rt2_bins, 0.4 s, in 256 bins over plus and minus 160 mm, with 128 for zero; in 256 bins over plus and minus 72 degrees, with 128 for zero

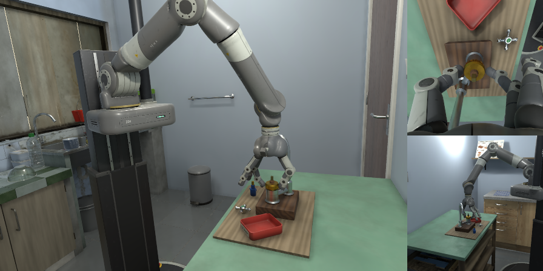R 466 339 117, 0 0 -100, -94 -33 0, 47, tips 0 -37 176, 30 103 173, 0 33 178, -30 99 174. Base. Camera 980 -363 473, -77 61 -20, 63 77 -8

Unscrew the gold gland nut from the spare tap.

0 128 128 128 128 128 45 172 128 128 128 128 141 119 128 129 128 128 145 118 128 128 128
